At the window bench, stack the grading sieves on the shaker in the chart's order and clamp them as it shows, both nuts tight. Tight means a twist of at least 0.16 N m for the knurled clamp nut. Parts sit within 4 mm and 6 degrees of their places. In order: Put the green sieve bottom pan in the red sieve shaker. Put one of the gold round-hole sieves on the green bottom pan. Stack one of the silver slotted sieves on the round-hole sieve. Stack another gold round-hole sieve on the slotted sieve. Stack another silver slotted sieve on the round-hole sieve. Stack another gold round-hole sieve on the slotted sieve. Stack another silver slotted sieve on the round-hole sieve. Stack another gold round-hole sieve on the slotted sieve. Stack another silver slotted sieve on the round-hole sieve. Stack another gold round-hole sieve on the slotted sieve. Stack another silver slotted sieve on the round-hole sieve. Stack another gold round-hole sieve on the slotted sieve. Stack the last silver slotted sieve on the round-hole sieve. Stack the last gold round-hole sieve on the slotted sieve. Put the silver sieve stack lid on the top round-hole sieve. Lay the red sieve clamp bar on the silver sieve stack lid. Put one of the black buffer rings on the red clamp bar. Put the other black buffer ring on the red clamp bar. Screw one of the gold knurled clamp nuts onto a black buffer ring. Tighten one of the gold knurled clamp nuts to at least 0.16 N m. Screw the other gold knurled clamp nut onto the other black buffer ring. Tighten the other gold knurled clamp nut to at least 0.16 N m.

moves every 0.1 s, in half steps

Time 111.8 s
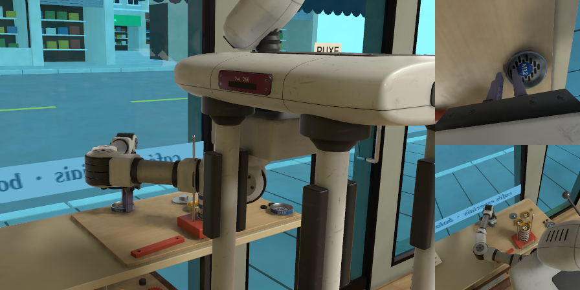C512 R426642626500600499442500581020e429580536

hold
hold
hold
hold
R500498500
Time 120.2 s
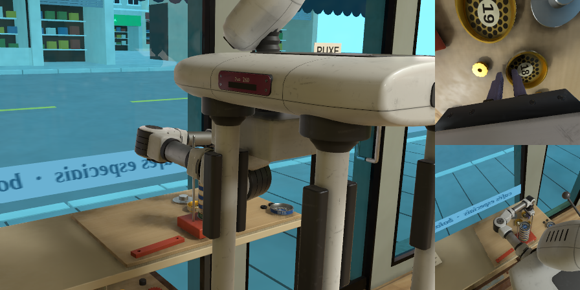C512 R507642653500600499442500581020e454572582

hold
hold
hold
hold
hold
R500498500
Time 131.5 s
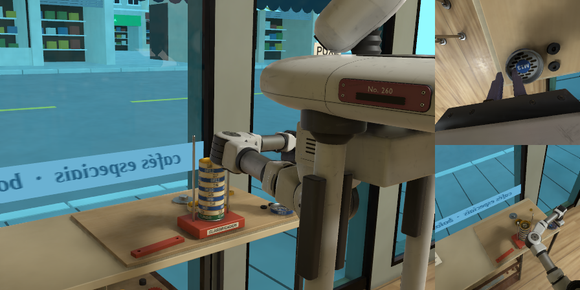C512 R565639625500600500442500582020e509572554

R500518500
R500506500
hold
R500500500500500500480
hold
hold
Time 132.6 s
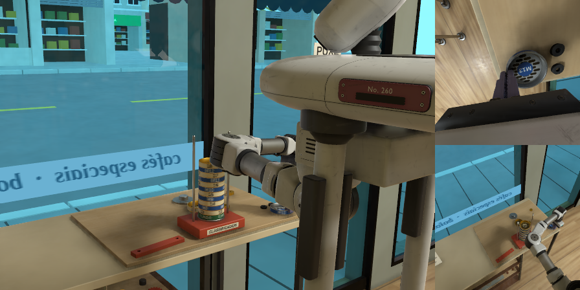C512 R565641625500600500442500582004e509573555

R500466500
R500446500
R500446500
hold
hold
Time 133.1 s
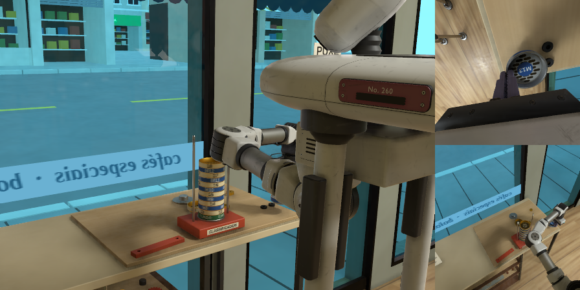C512 R565632625500600500442500582004e509568554

R500500500
hold
R489486491
R474466474
R456442458
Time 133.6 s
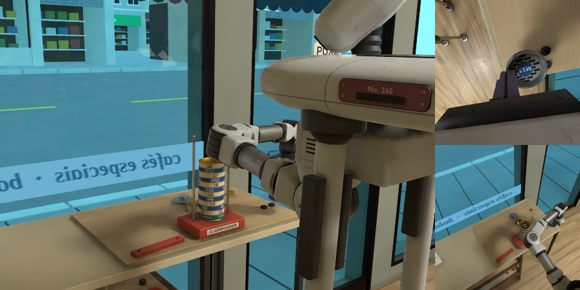C512 R561627622500600500442500582004e506566552

R445428444
R439420439
R436420437
R439420439
R439420439
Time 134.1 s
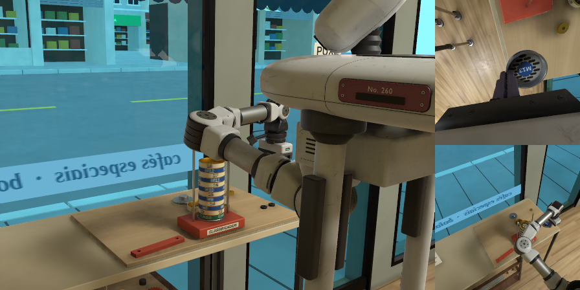C512 R546607606500600500442500581004e492555536

R438418437
R438418437
R436420437
R434422437
R427432440
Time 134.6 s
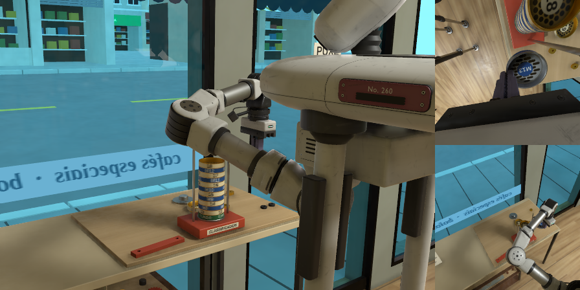C512 R530587590500600500442500582004e483546517

R415444447
R403460468
R396470499
R407484520
R430498526
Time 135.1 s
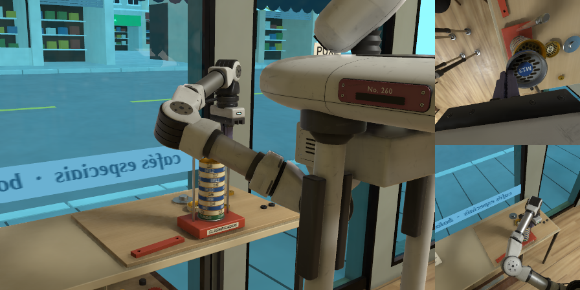C512 R507579587501600499442501582004e478546505

R458508520
R481512510
R496510502
R500506500
hold
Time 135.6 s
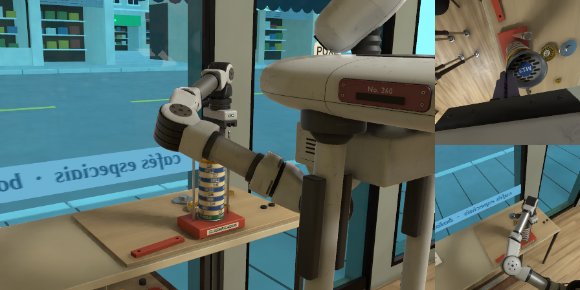C512 R503581589500600500442500582004e478547506

R500502500
hold
hold
hold
R500510500
R500522500
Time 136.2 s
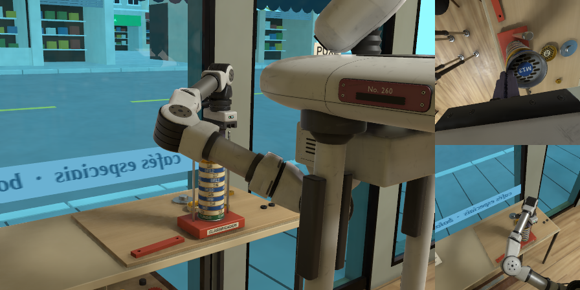C512 R503583589500600499442500582004e478548506

R500524498
R500520500
R500514500
R500510500500500500517
R500506500
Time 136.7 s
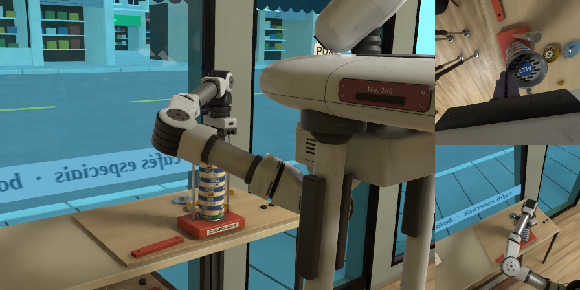C512 R503587589500600499442501581004e477550505

R500502500
hold
hold
hold
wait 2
R500484500
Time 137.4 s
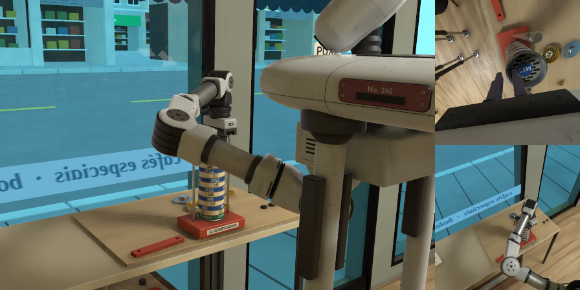C512 R503587589500600500442500581021e476550505

R500470500
R502468500500504500500
R502476500500510500500
R502484500500514500500
R502490498500516500500
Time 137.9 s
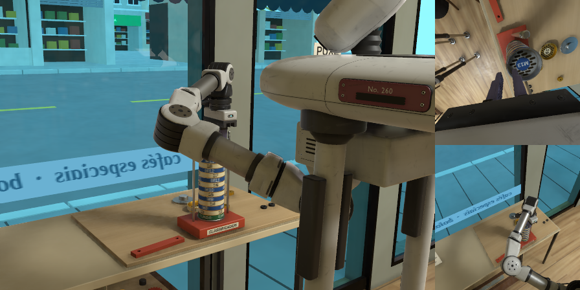C512 R503581589500600500447500585021e478548506

R502488498500516500500
R502484498500514500500
R502488500500508500500
hold
hold
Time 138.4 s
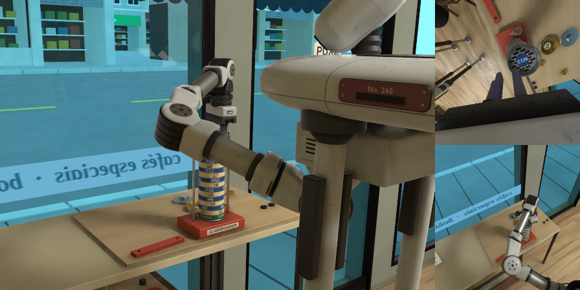C512 R504578588500600500455500589021e478547506

hold
B504500500
B515498500
B530496500
B544495500
B555494500
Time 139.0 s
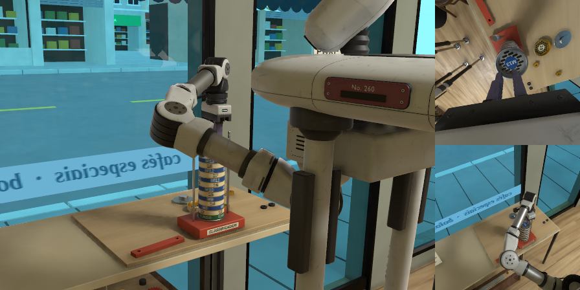C512 R499578597500600500455500589021e473547515

B561493499
B561492499
B557493500
B549494500
B537496500
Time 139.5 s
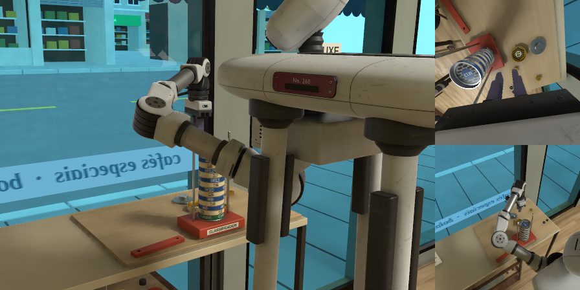C512 R485579624500600499455501589021e459547542

B521498500
hold
hold
R502496496
hold
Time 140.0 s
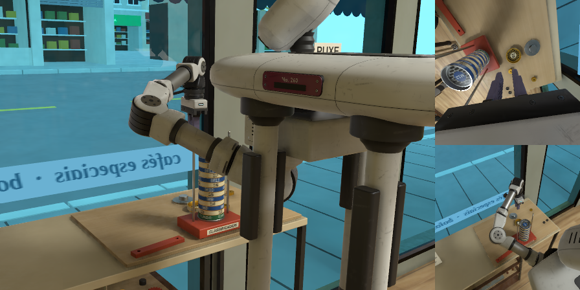C512 R482578628500600500455500589021e456547546

hold
hold
hold
hold
hold
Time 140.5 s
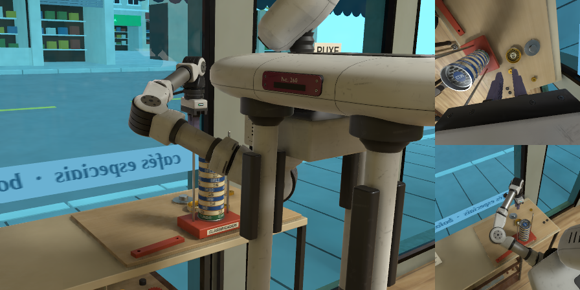C512 R482578628500600500455500589021e456547546

R502526500500510500500
R504556500500520500500
R504586500500530500500
R502600500500534500500
R504606498500536500500
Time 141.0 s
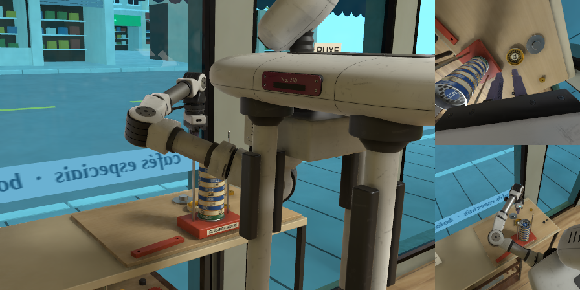C512 R483594628500600500472500596021e453556546

R506606498500536500500
R506604499500536500500
R504602500500536500500
R504600500500534500500
R504594498500532500500
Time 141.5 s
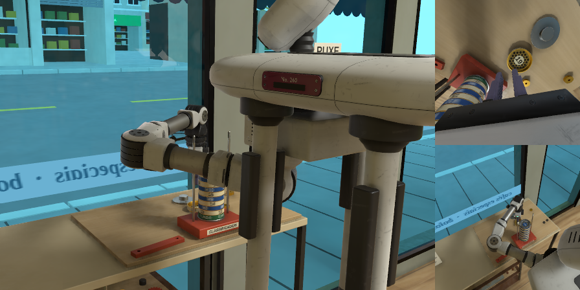C512 R484620628500600499504501600021e450570545

R504578498500524500500
R502560500502516500500
R502534500
R500514500
R500502500
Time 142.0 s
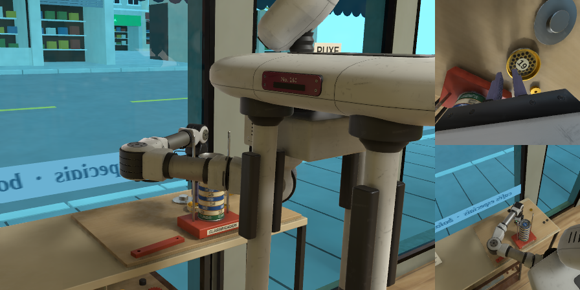C512 R485634627500600500517500599021e449577544

hold
hold
R502520500
R502538502
R502544502
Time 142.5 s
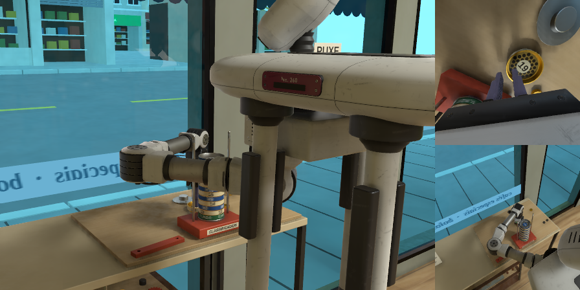C512 R485639628500600500516500599021e449579544

R500534500
R500520500
hold
R500500500
R500500500500500500479
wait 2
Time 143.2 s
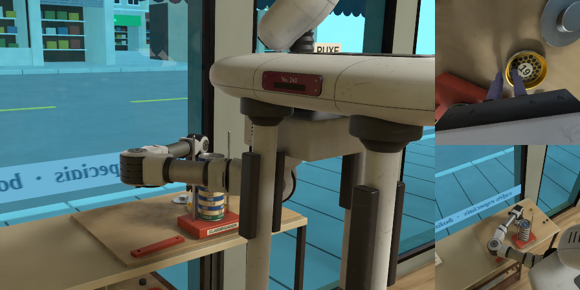C512 R485642628500600500516500599021e449581545

hold
hold
hold
R500498500
R500488500
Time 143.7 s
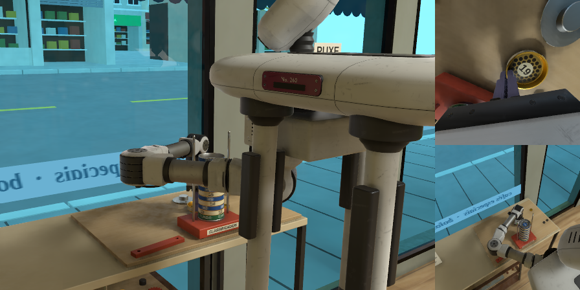C512 R485642628500600500516500599003e449581545

R500474500
R500454500
R500444498
R500458498
R500484500
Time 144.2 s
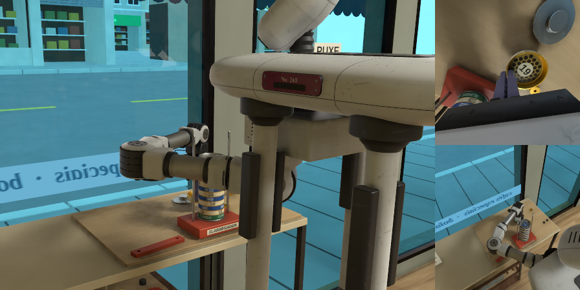C512 R485632628500600500516500599003e449576544

hold
hold
R504468500500492500500
R510434499500482500500e505472508
R514406497500474500500
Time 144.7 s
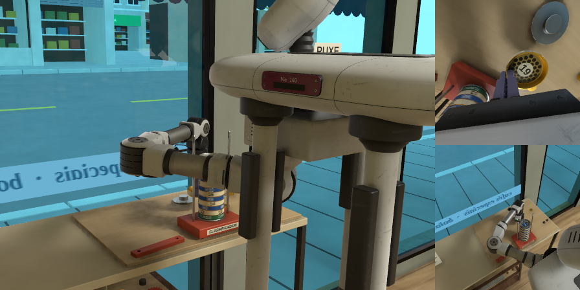C512 R486626628500600500511500599003e450573545

R515396493500470500500
R517388489500470500500
R519388482500470500500
R520392472500468500500
R521398460500468500500
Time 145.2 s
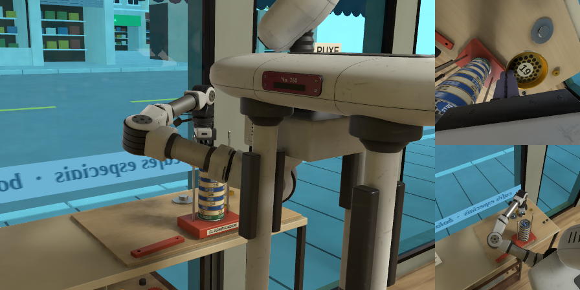C512 R490598624499600500484500599003e452558544

R524406446500468500500
R526414434498470498500
R529434419498470498500
R530452407500468500500
R532468401500470500500
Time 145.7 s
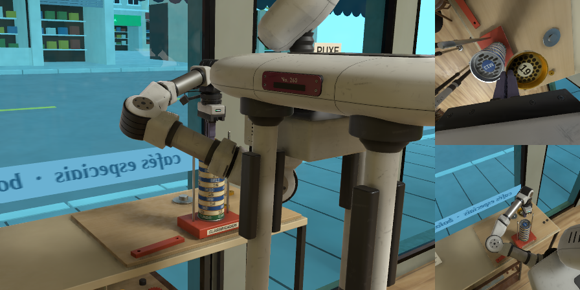C512 R497579606500600500457500590003e453546531

R530476403498472498500
R526492424498478498500
R518504446498484500500
R510512473500492500500
R503512490
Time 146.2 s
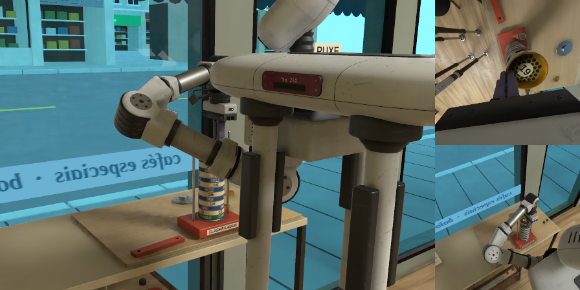C512 R503577589499600500442500581003e453543518

R500510500
hold
hold
hold
R500514500
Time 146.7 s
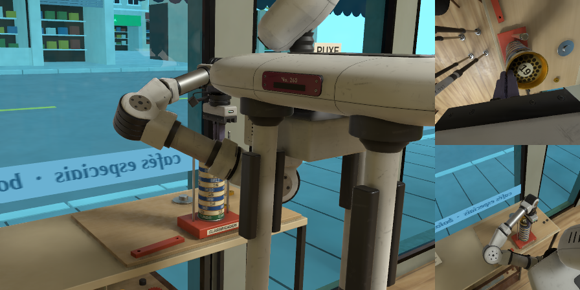C512 R503578589500600500442500581003e453544518

R500528500
R500530500
R500522500
R502514500
R500510500500500500517
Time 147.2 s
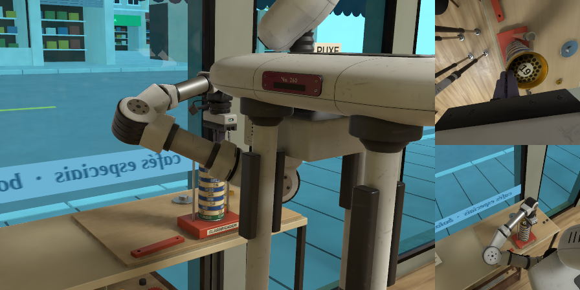C512 R503584589500600500442500581003e452546517

hold
hold
hold
R500502500
hold
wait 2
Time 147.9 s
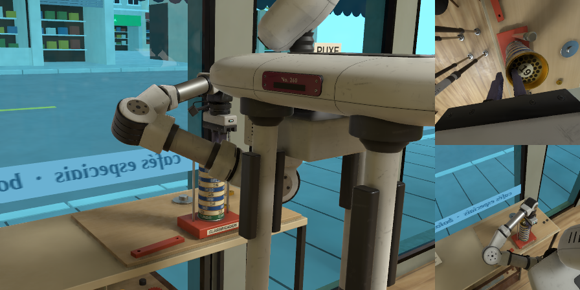C512 R503585589500600500442500582020e452546517

R500484500
R498470504
R492464523
R482468548
R470478575
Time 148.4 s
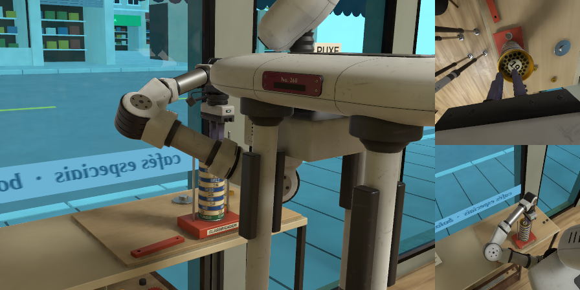C512 R501578595500600500442500582020e453544521

R464486593498500500526
R460498602
R459510604
R458530600502500500500
R460546592
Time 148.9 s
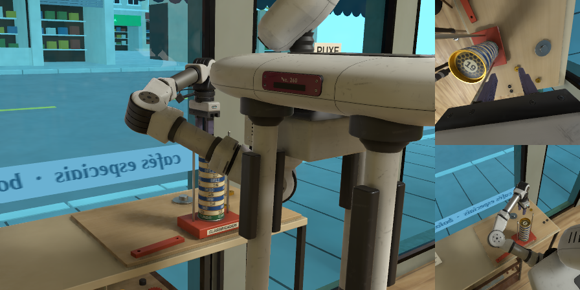C512 R490580620501600498442502581046e456544539

R463564583
R466576575
R468584569
R467588565
R467590565
